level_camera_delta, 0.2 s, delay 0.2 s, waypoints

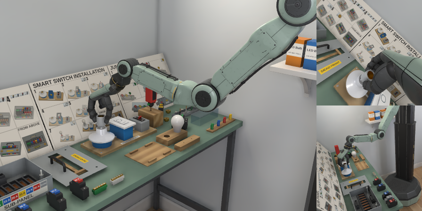R -226 585 1384, 0 100 0, -89 0 45, 29, tips 19 31 148, 31 80 149, 8 80 149, -13 51 67. Base. Camera 1518, 1 35 94, 100 -2 0

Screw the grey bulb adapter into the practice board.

R499505500500559500486t502523493i498490497m500491497r500500500 B500500500
